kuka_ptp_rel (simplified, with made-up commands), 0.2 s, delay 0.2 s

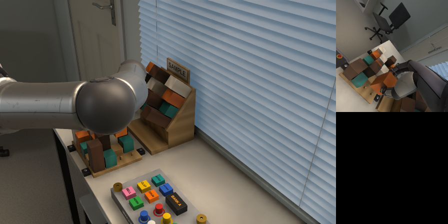R joints 117 60 57 125 -61 -44 -41, 379 -64 886, 1 0 -100, 4 100 0, 31, tips 13 16 104, 20 60 105, 5 59 106, -8 36 47. Torso joints 706. Base. Camera 49 -814 1390, 48 71 -51, 83 -56 0

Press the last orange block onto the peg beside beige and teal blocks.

PTP_REL {A1 -1.78, A2 -0.69, A3 -1.44, A4 -0.32, A5 -1.63, A6 2.33, A7 -0.49}
GRIP(16.0)
SET_thumb({thumb_x -0.8, thumb_y 1.1, thumb_z 0.5})
